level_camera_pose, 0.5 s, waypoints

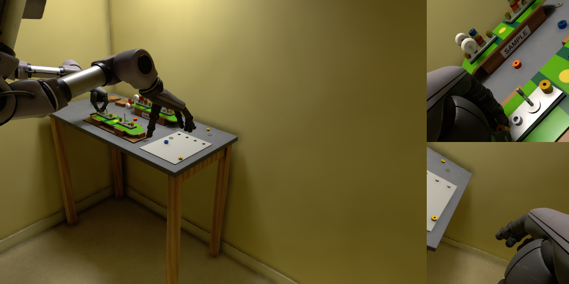R -107 343 787, 0 100 0, 77 0 64, 96, tips 15 -12 123, 26 105 124, 5 106 125, -16 106 122, -40 102 103. L -510 502 1342, -1 100 1, -74 0 -68, 5, tips 16 -37 123, 21 -57 125, 5 -56 124, -11 -40 61, -27 -38 56. Base. Camera 1348, 4 43 90, 100 -8 0
R473586447500600500577500564096t500500500i500500500m500500500r500500500l500500500 L373626585499600501426500432005t500500500i500500500m500500500r500500500l500500500 B500500500

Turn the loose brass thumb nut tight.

L373625585500600500410500457000t500492497i500505498m500504498r500499496l500499496
